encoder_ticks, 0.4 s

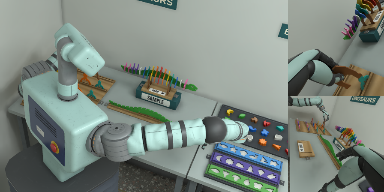R joints 95 58 -129 70 -149 -69 -69, 499 -235 172, -32 32 -89, 41 89 17, 81, tips 13 -10 103, 18 89 104, 3 90 105. L joints 6 41 21 104 73 -84 22, 458 465 149, 15 -8 -99, -99 -3 -14, 1, tips 13 -33 104, 17 -46 105, 3 -46 105. Torso joints 311. Base. Camera -496 -868 1354, 54 54 -65, 74 -67 7
3124,2709,578,2845,353,1263,1260,81,13,-10,103,18,89,104,3,90,105,2114,2509,2291,3226,2876,1089,2298,1,13,-33,104,17,-46,105,3,-46,105,311,0,0,2048

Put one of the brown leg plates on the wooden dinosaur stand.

3124,2708,578,2845,353,1263,1259,81,13,-10,103,18,89,104,3,90,105,2069,2440,2236,3351,2911,1131,2215,0,14,-38,102,18,-42,104,3,-45,104,311,0,0,2048
